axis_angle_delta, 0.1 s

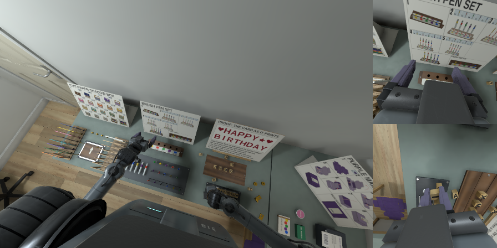R 87 -175 75, 0 -1 -100, 95 30 0, 23. L 312 300 229, 67 0 -74, 0 -100 0, 94. Base. Camera 210 14 1005, 30 8 -95, 26 -97 0

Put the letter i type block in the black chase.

right position: -1.2 -6.2 0.0; rotation: 0.00 0.00 -1.00 6.5; gripper: 1.4
left position: 0.0 0.0 0.0; rotation: 0.76 0.11 0.64 0.1
